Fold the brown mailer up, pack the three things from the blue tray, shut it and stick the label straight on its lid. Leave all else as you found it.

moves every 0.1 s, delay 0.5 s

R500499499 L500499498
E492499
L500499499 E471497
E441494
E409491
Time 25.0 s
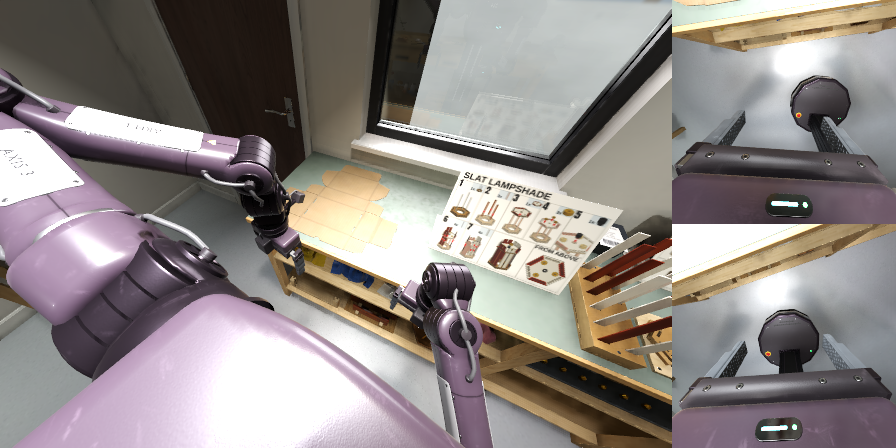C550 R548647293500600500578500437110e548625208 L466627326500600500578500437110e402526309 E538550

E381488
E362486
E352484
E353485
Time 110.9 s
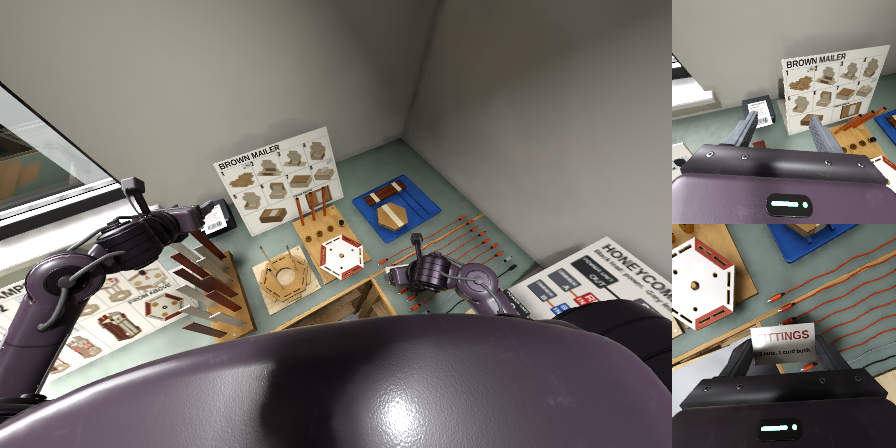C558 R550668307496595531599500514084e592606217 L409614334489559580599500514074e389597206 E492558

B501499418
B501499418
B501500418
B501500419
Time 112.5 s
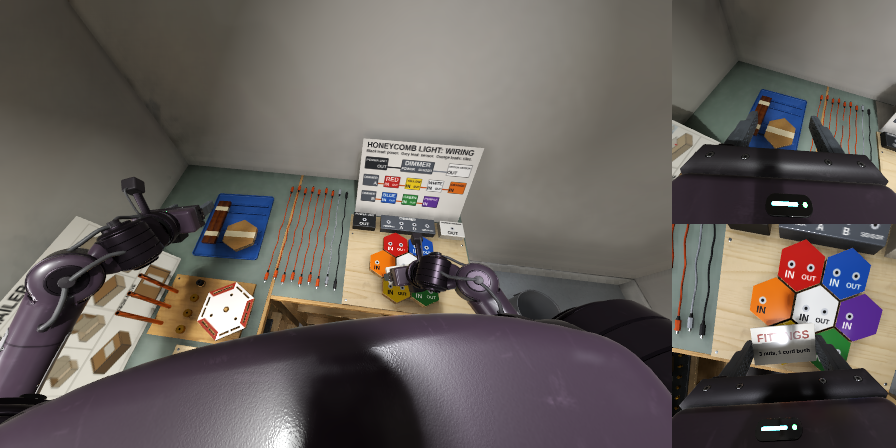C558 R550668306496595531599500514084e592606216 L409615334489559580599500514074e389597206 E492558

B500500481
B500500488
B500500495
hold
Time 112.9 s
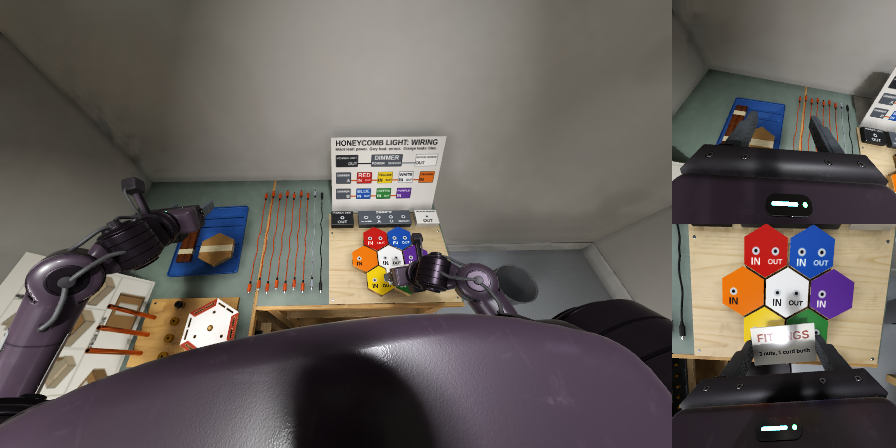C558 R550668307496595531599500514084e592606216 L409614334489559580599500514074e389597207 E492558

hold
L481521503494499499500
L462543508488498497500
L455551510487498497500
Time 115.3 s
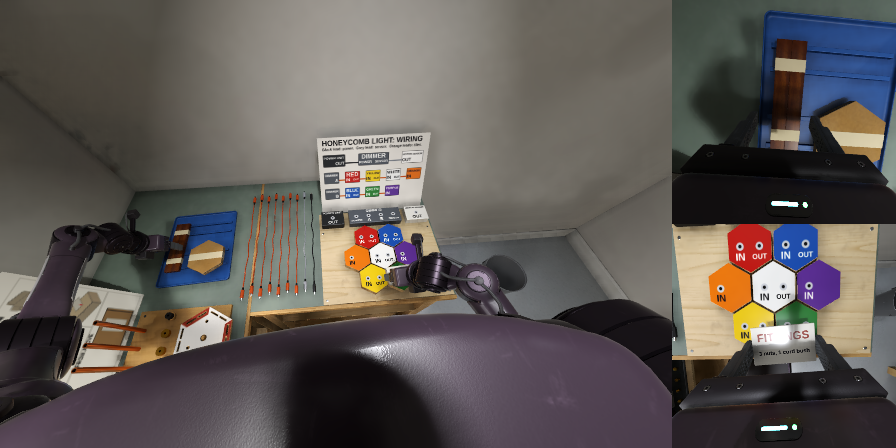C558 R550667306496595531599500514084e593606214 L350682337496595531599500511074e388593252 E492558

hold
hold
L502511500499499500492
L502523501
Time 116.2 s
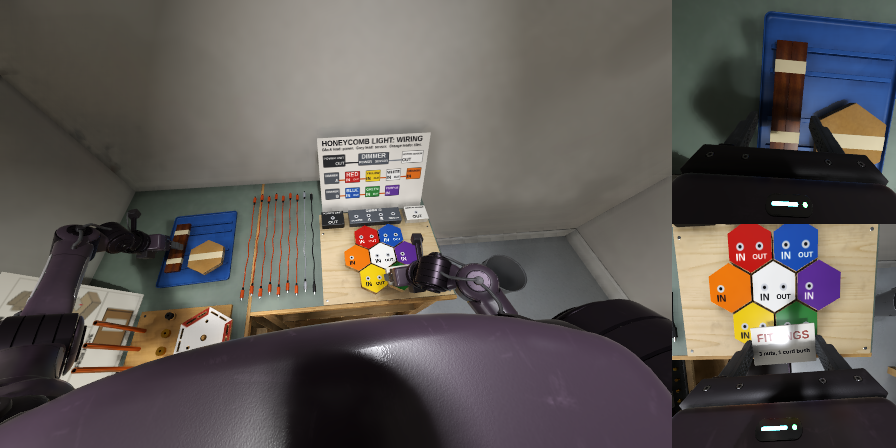C558 R550667306496595531599500514084e593606214 L350684337496595531599500512074e389594254 E492558

L501498498500500500460
L501498499500500500490
L501499499500500500490
L502499499500500500490
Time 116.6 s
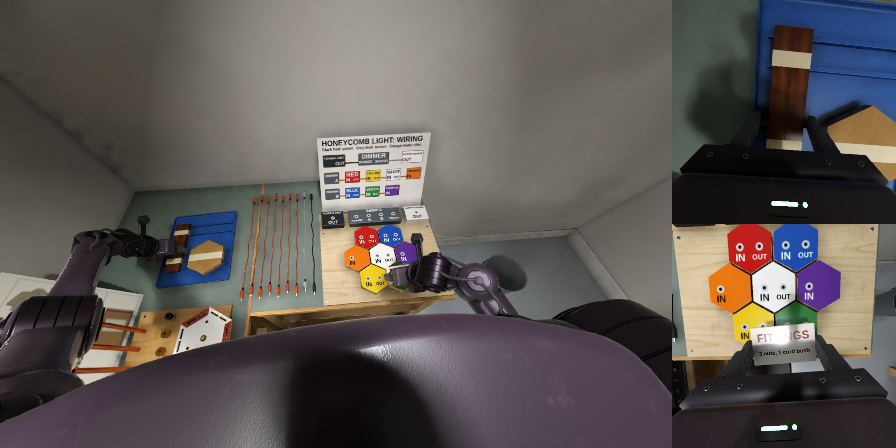C558 R550668306496595531599500514084e593606214 L350692337496595530599500512066e392593260 E492558

hold
hold
hold
hold
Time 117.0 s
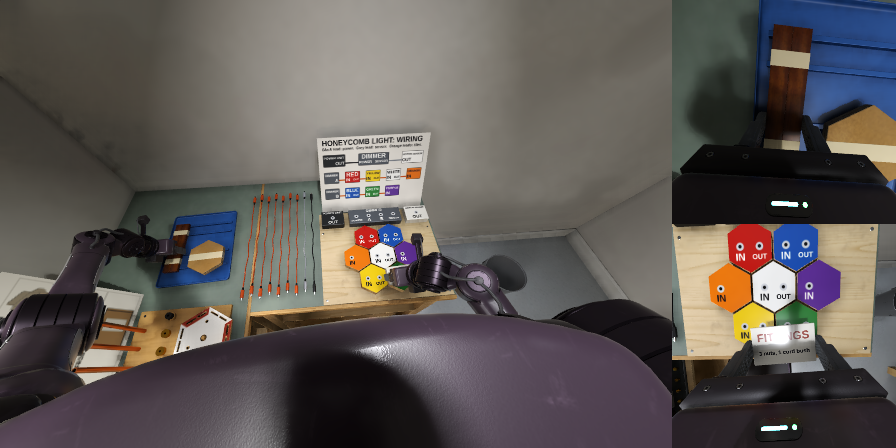C558 R550668306496595531599500514084e593606214 L350692338497595530599500512050e392593261 E492558

L502478499
L503457498
L511452494501502500500
L528462487501507500500
L543471481500512500500
L554482477500514499500
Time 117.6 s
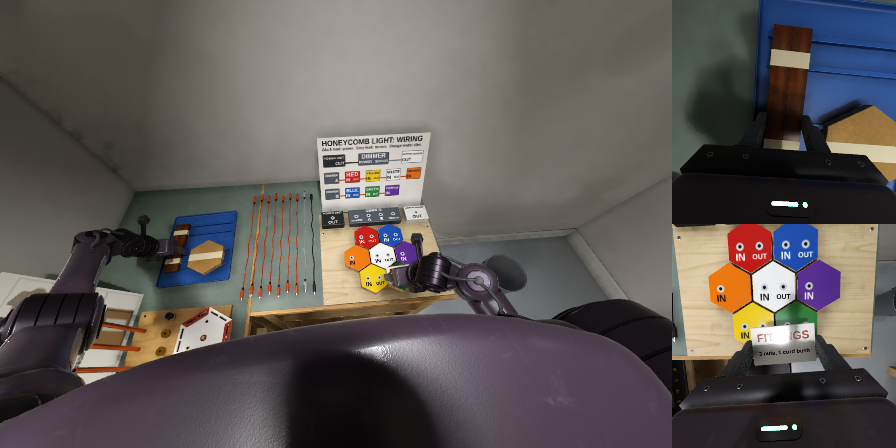C558 R550668306496595531599500514084e593606214 L351692337497595530599499512050e393593261 E492558

L559491475500516499500
L561495474500516500500
L561495473500516500500
L561495473500516499500
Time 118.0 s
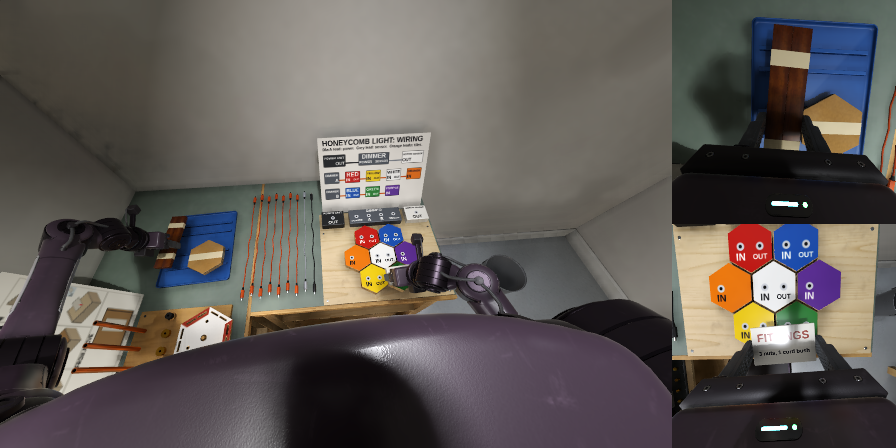C558 R550667306496595531599500514084e593606214 L359674334498595531600500505050e386594245 E492558

L561496473500516499500
L561496473500516499500
L561495473500516499500
L560495474500516500500
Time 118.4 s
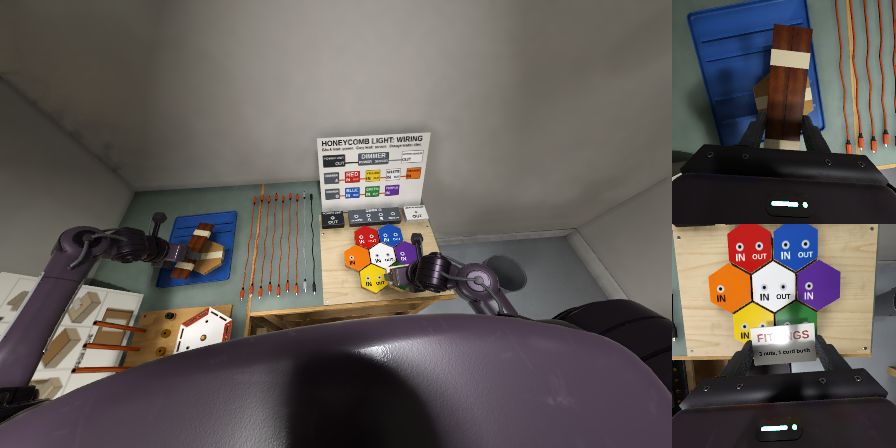C558 R550668306496595531599500514084e593606214 L383670323505595530598501482050e384594230 E492558

L559495474500516500500
L559496473500516499500
L559496473500516499500
L560495473500516500500
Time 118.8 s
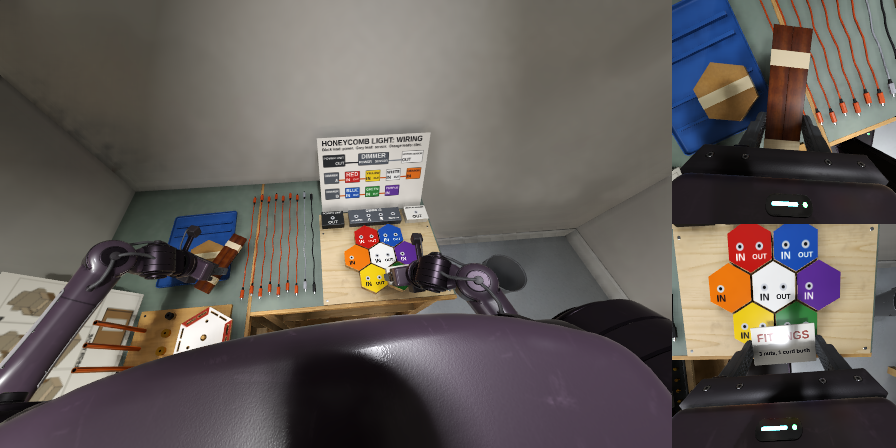C558 R550668306496595531599500514084e593606215 L410668312513595528591500459050e384594221 E492558

L552495476500514500500
L528497486
L508499496
hold
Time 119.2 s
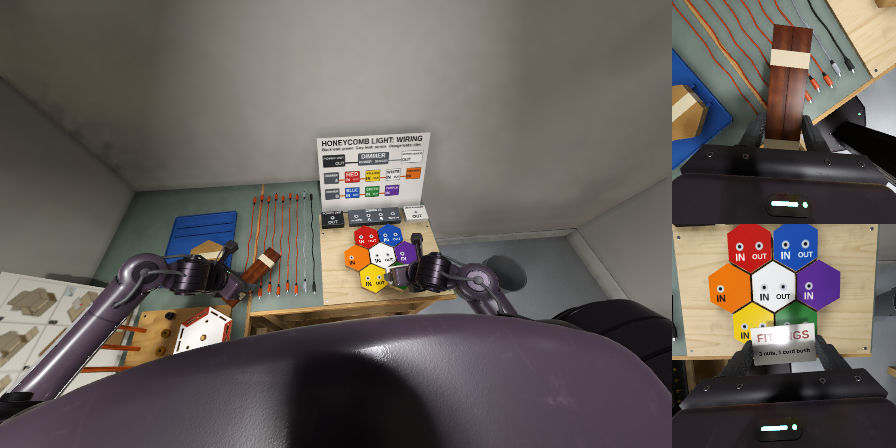C558 R550668307496595531599500514084e592606215 L435667300519595524579500438050e385596218 E492558

L499500499500501500500
hold
L500499499500500500500
hold
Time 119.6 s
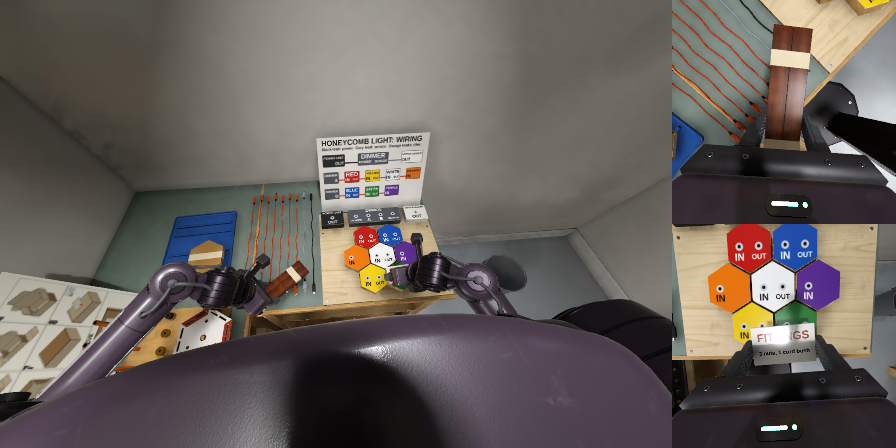C558 R549668307496595531599500514084e592606215 L452665292522595521568500427050e389601219 E492558

hold
hold
hold
L500500499
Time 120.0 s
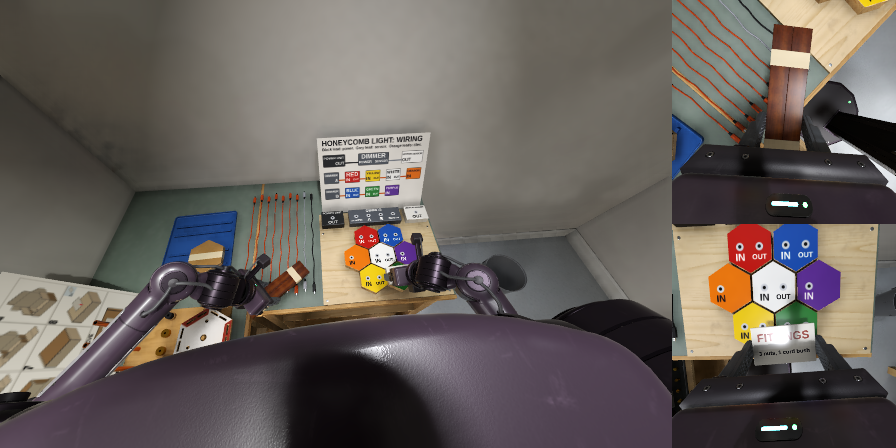C558 R550668307496595531599500514084e592606215 L452665292523595521568500426050e390601219 E492558

L499501498
hold
L500499499
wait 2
B497500502
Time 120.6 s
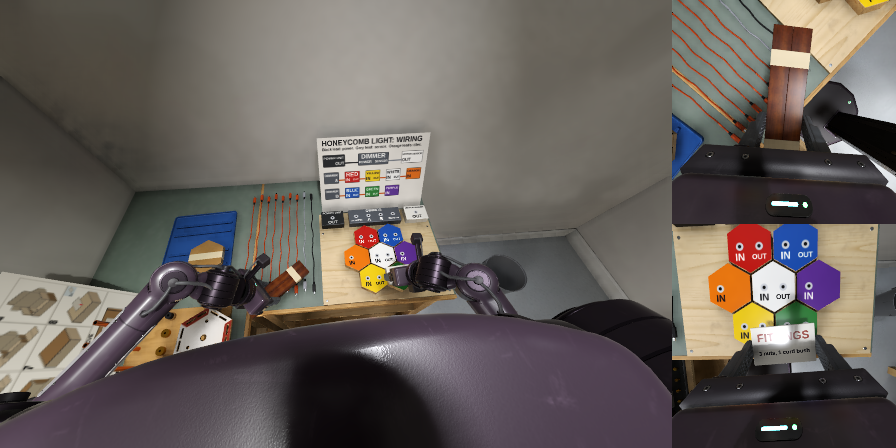C558 R550668307496595531599500514084e592606215 L452666292523595520568500426050e390601219 E492558

B491499507
B482497514
B473495521
B464494527
B457493532
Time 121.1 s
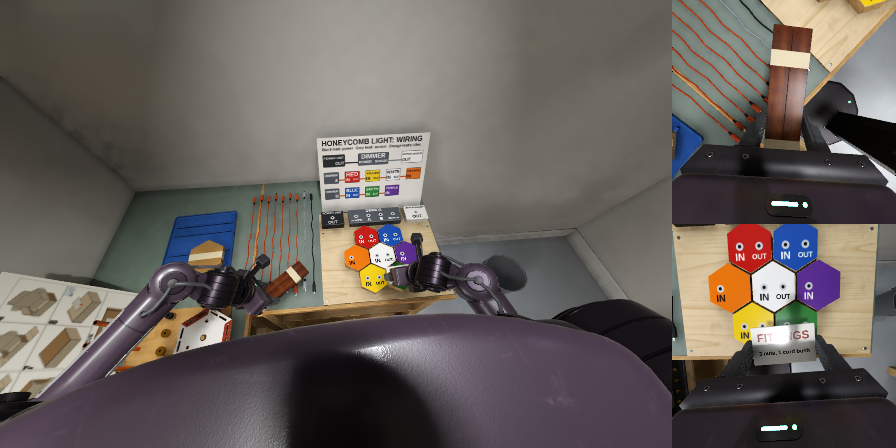C558 R550668307496595531599500514084e592606215 L452666292523595520568500427050e390601219 E492558

B451492537
B446491542
B442490546
B438488549
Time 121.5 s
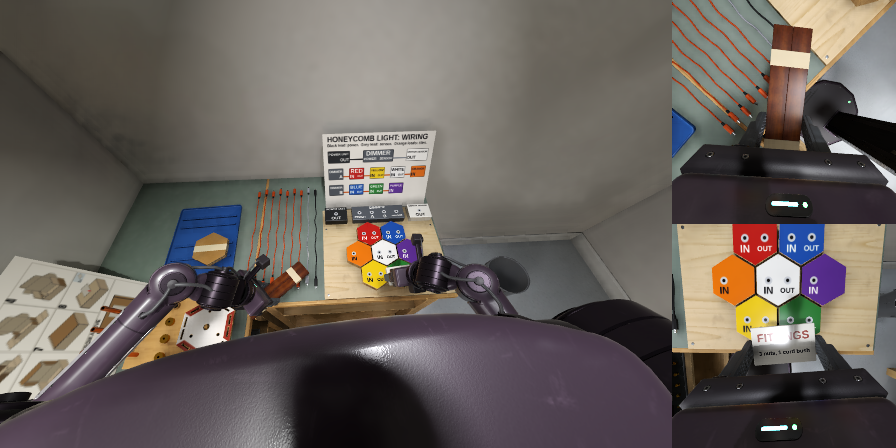C558 R550668305496595530599500514084e593606212 L452666291523595520568499427050e390600217 E492558

B434488550
B433488551
B432487552
B433487553
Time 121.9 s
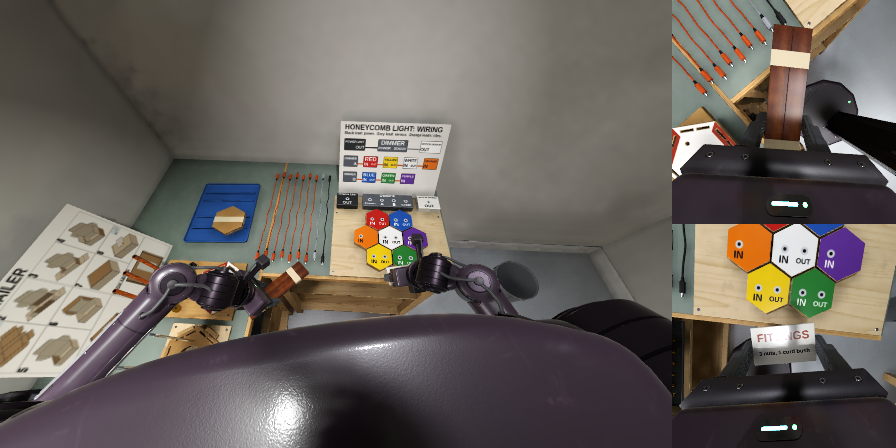C558 R550667306496595531599500514084e593606214 L452666292523595520568500426050e390601218 E492558

B435488551
B438489548
B441489545
B446490542
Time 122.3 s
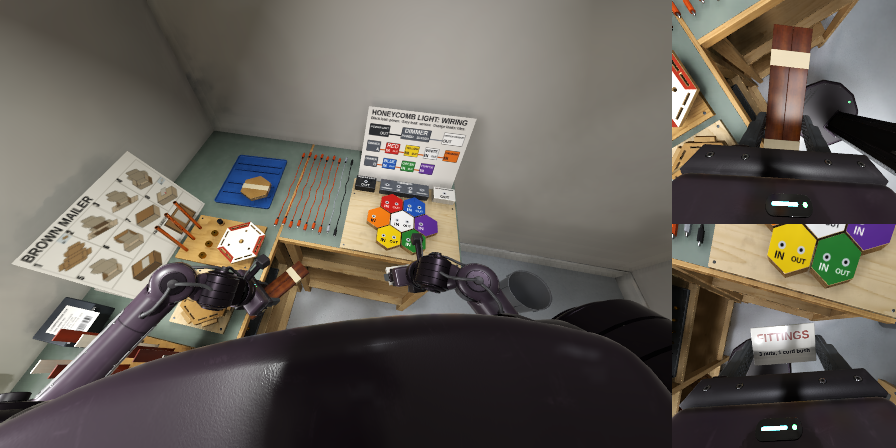C558 R550667306496595531599500514084e593606214 L452666292523595521568500427050e390601219 E492558

B452492538
B458493532
B466494526
B474496521
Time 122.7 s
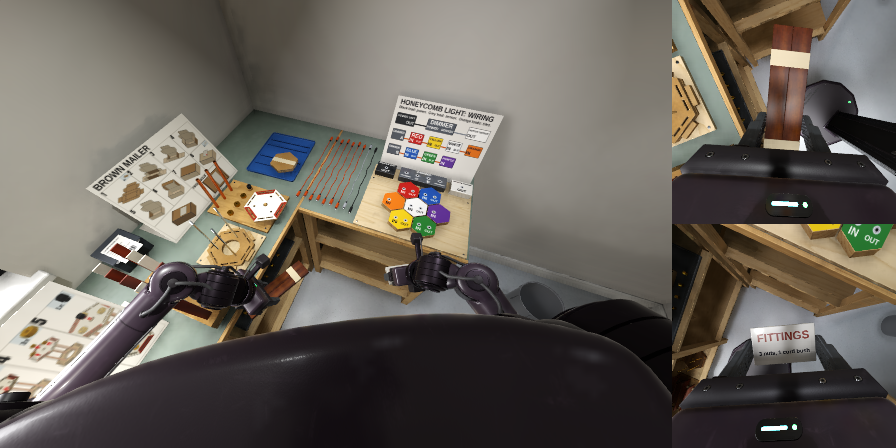C558 R550668307496595531599500514084e592607215 L452666293523595521568500427050e390601220 E492558

B482498514
B490499507
B497501503
B500505503
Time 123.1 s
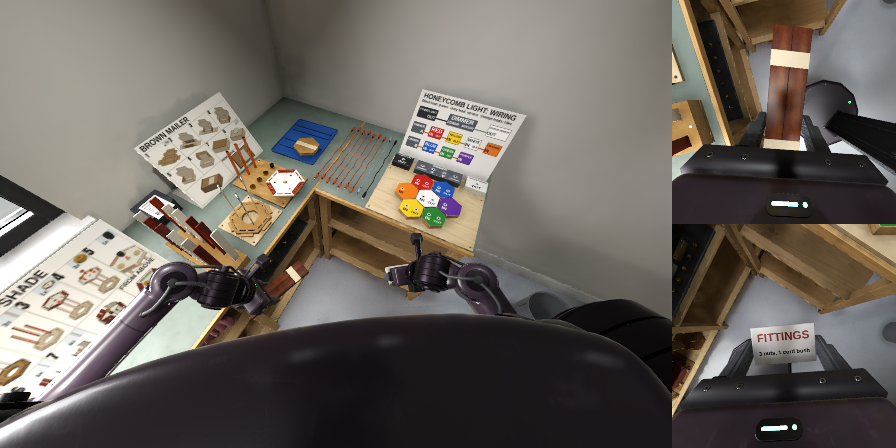C558 R549668307496595531599500514084e592607216 L452666293523595521568500427050e390601220 E492558

B499510506
B497515510
B496521514
B495526517
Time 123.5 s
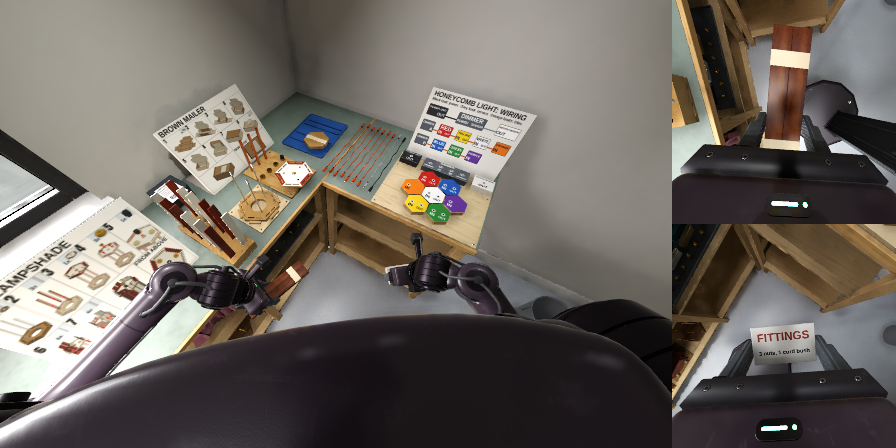C558 R549668307496595531599500514084e592607216 L452665293523595521568500427050e389601220 E492558

B494531520
B493535523
B492539526
B491543529
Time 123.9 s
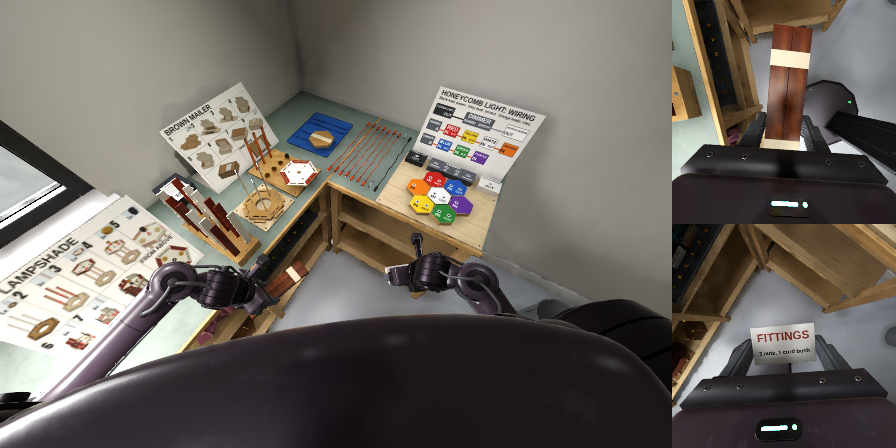C558 R549668306495595531599500514084e591606214 L452666292522595520568500427050e389601218 E492558

B490548532
B489552534
B489554536
B488557538
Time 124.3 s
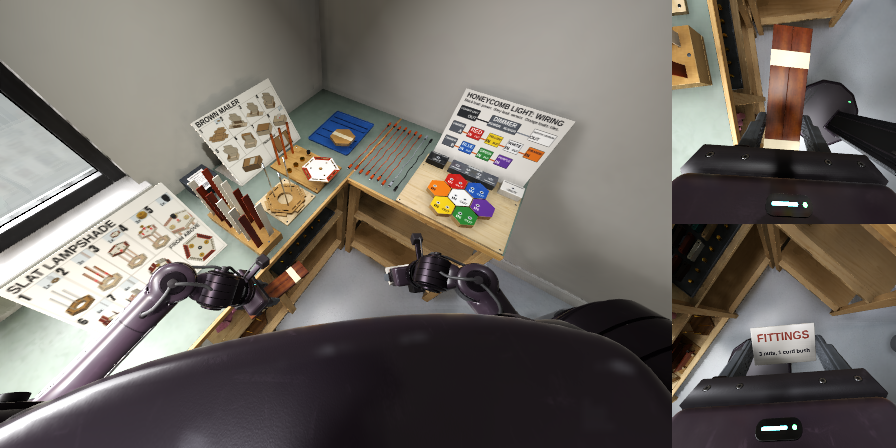C558 R549668306496595531599500514084e592606215 L452666292523595520568500427050e389601219 E492558

B487559540
B486562541
B486563542
B486565543
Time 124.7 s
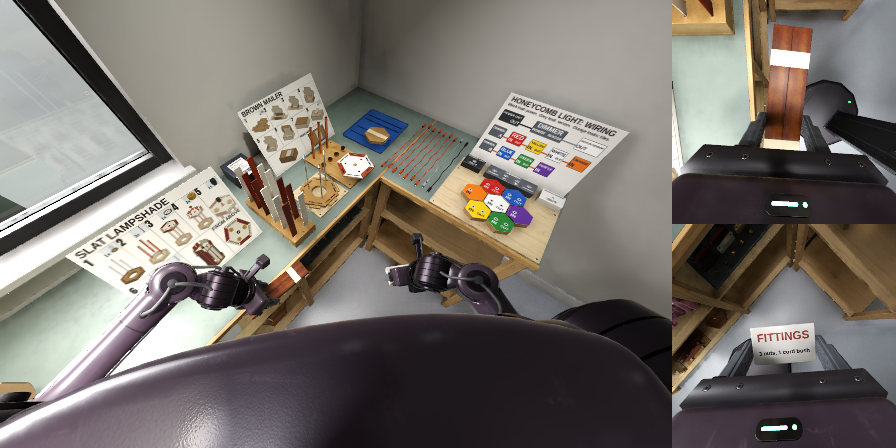C558 R549668306496595531599500514084e592606214 L452666292523595520568500427050e389601218 E492558

B486566544
B486566545
B485566544
B485566544
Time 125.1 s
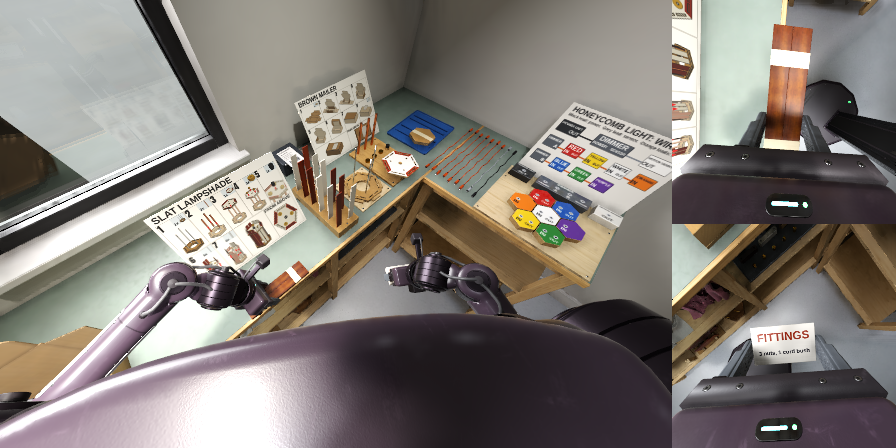C558 R549668306496595531599500514084e592606214 L452666292523595520568500427050e389601218 E492558

B486565544
B486564543
B487562541
B487560540
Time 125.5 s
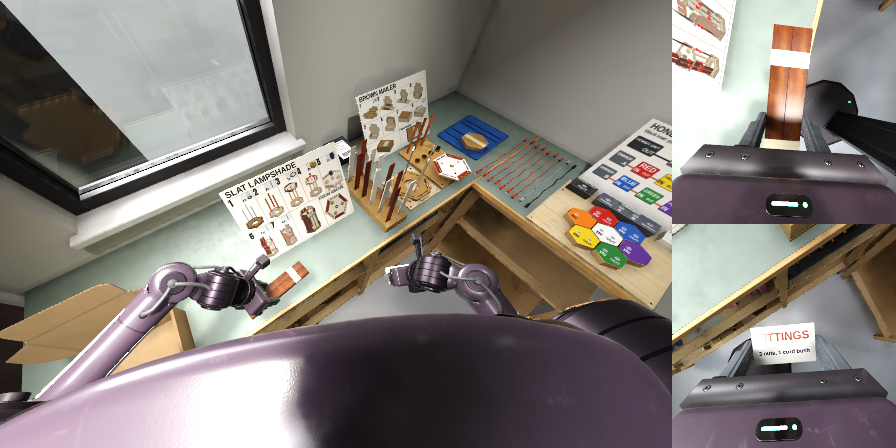C558 R550668306496595531599500514084e593606214 L452666292523595520568500427050e390601218 E492558

B488558539
B488556537
B489552535
B490548532
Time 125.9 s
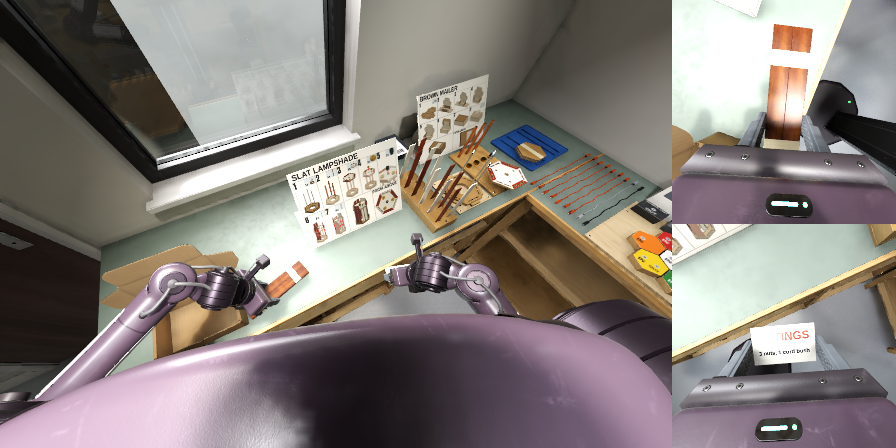C558 R550668306496595531599500514084e593606214 L452666292523595521568500427050e390601219 E492558

B491545530
B492541527
B493537524
B493532521
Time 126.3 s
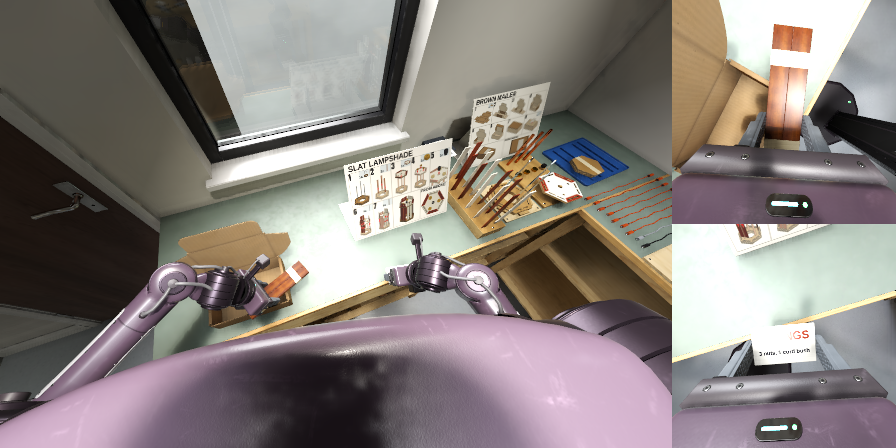C558 R550668306496595531599500514084e593606214 L452666292523595520568499427050e390601219 E492558

B494527518
B496522515
B497517512
B498512508
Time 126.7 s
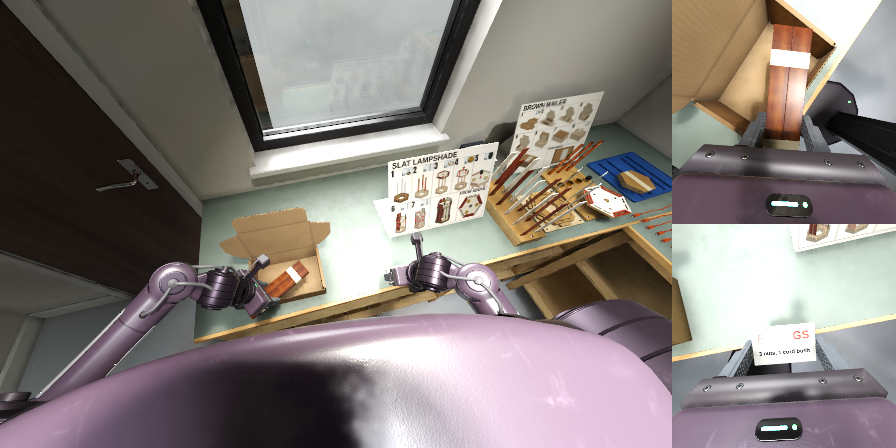C558 R550668307496595531599500514084e593606215 L452666292523595521568500427050e390601219 E492558

B499507504
hold
hold
L519501514500511500500
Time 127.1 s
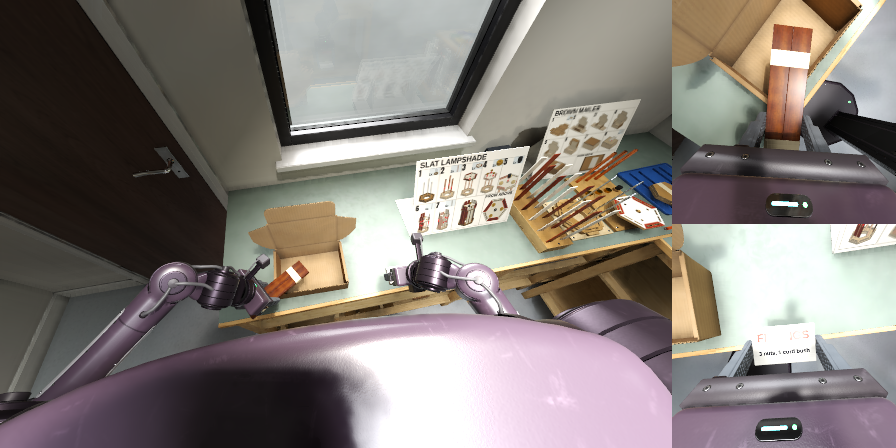C558 R550667307496595531599500514084e593606215 L452666293523595521568500427050e391601219 E492558

L535503529500523500500e517519555
L541504536500527500500e515510571
L540504536500527500500e515499571
L539503534500527500500e519492568
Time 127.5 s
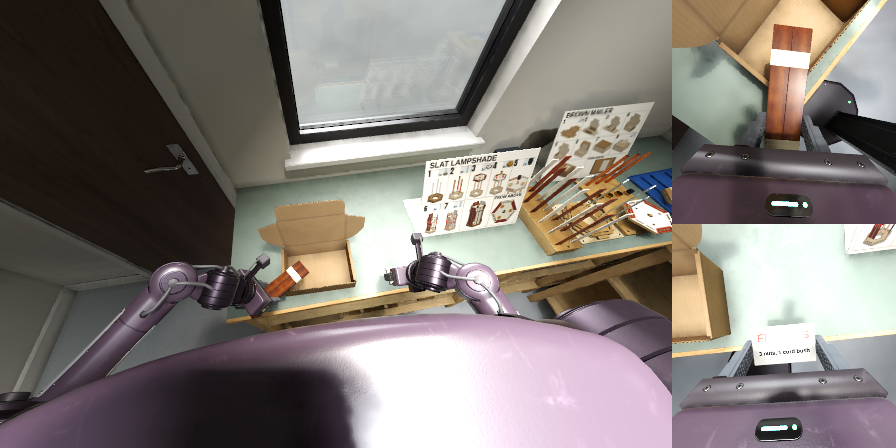C558 R550668307496595531599500514084e593606215 L452666293523595521568499427050e391601219 E492558

L536504530501525500500e521487561
L521513518501515500500e514492535
L506523506
L499533499
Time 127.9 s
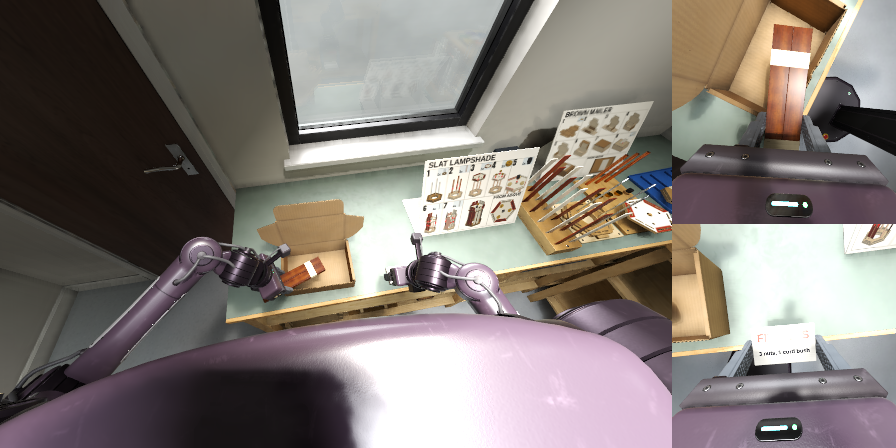C558 R549668307496595531599500514084e592607215 L464667303528595513545499411050e395606239 E492558

L498538498
L499536498
L500531499
L500523499
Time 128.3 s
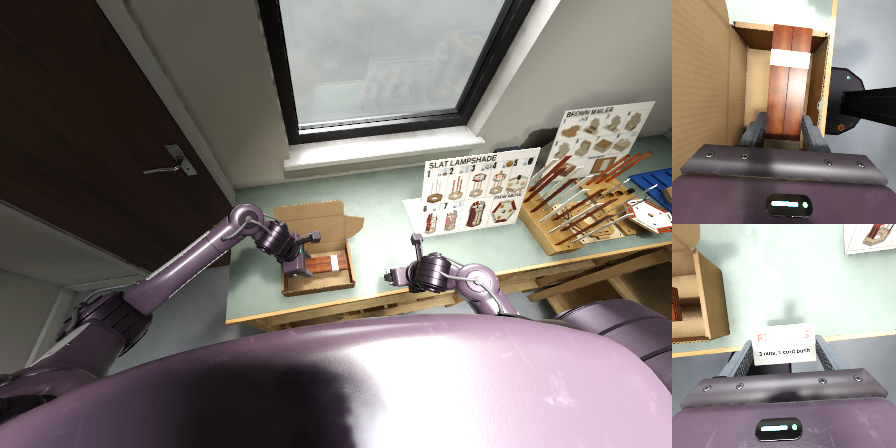C558 R549668306496595531599500514084e592606214 L478671315530595503513499401050e403602262 E492558

L499516499500500500514
L499507499500500500513
hold
hold
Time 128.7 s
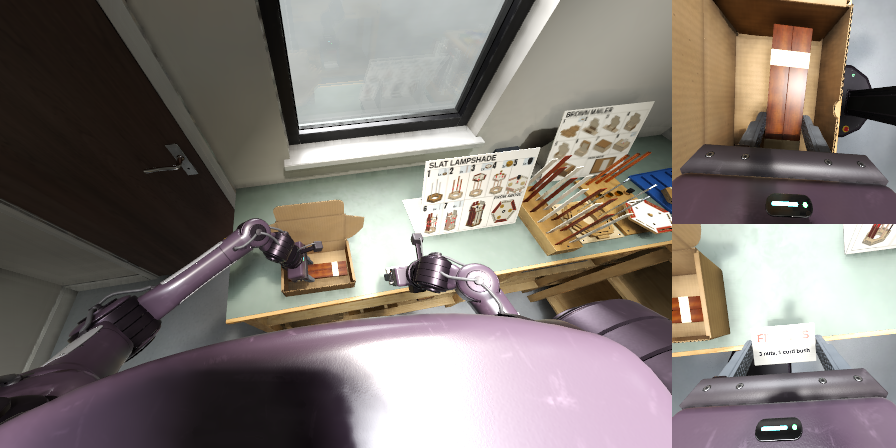C558 R550667306496595531599500514084e593606214 L479687315530595503512499401050e406606261 E492558

hold
hold
hold
hold
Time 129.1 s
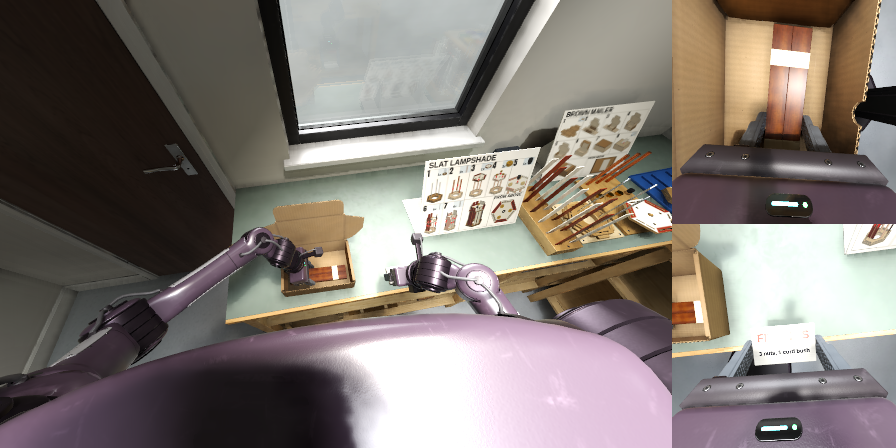C558 R549668306496595531599500514084e592606214 L478694315530595503512499401052e408607260 E492558

hold
hold
L499499499
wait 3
L500471499
L499444498500499500500
L495442497501493500500
